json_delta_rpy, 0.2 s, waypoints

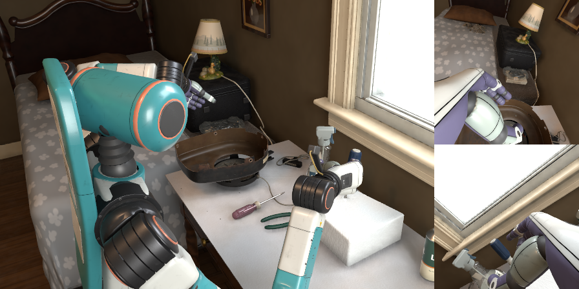R 617 -11 968, 35 90 -25, 93 -38 -5, 41, tips 15 6 122, 15 89 122, 6 36 87, -9 31 78, -18 32 70. L 459 451 1020, 76 -4 -65, 12 -97 19, 45, tips 15 -16 122, 21 -76 123, 4 -75 123, -12 -76 120, -28 -80 107. Camera -25 -808 1556, 33 82 -46, 91 -41 -7

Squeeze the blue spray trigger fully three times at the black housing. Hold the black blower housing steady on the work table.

{"right": {"position": {"x": 4.2, "y": 40.2, "z": 5.2}, "rotation": {"roll": 3.0, "pitch": -0.1, "yaw": -4.5}, "grip": 0.46, "thumb": {"thumb_x": -0.3, "thumb_y": -0.9, "thumb_z": -0.3}, "index": {"index_x": -0.3, "index_y": 1.1, "index_z": -0.4}, "middle": {"middle_x": 0.0, "middle_y": -0.4, "middle_z": -0.2}, "ring": {"ring_x": 0.0, "ring_y": -0.2, "ring_z": 0.4}, "little": {"little_x": 0.7, "little_y": 0.2, "little_z": 0.5}}, "left": {"position": {"x": -10.0, "y": 29.6, "z": -33.5}, "rotation": {"roll": 3.0, "pitch": 4.8, "yaw": -1.9}, "grip": 0.41, "thumb": {"thumb_x": 0.0, "thumb_y": -6.0, "thumb_z": 0.0}, "index": {"index_x": 0.0, "index_y": 3.0, "index_z": 0.0}, "middle": {"middle_x": 0.0, "middle_y": 1.5, "middle_z": 0.0}, "ring": {"ring_x": 0.0, "ring_y": 2.7, "ring_z": 0.0}, "little": {"little_x": -0.1, "little_y": 0.3, "little_z": 0.5}}}
